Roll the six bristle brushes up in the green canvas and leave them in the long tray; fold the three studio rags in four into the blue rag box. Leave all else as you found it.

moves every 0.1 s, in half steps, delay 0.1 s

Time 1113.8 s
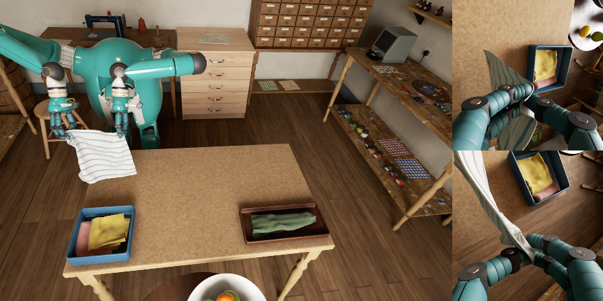C543 R358675447510587451473455415000t500496643i512506645m488507645e287603506 L408675452499586450510450414000t500504643i512496644m488494645e477625513

R502510500498502514500 L502508500
R502512500498504516500 L500510500502500502500
R500514500498504518500 L500512500
R500512500498502518500 L502512500500502502500
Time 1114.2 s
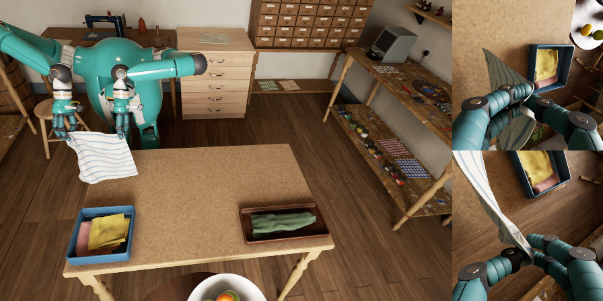C543 R358677447500587450476452416000t500496643i512506645m488507645e294601505 L408677452497586450510450414000t500504643i512496644m488494645e478627513

R500512500500502518500 L502512500500502502500
R500512500500504516500 L502510500
R500514498500504516500 L500508500500500502500
R500514498500502516500 L500510500
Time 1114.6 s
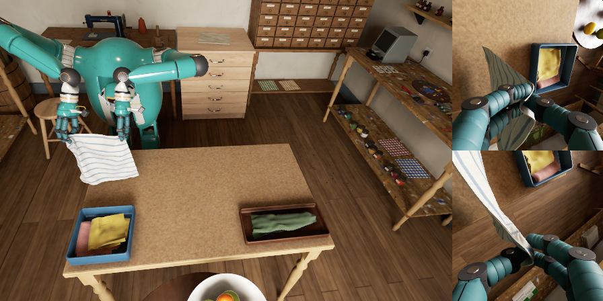C543 R358680447488586450481448417000t500496643i512506645m488507645e301600503 L408679452495587450510451413000t500504643i512496644m488494645e479628513

R502512500500502514500 L500510500502502502500
R502508500501502512500 L502508500
R500508500501502510500 L502506500
R500506500499502508500 L500504500
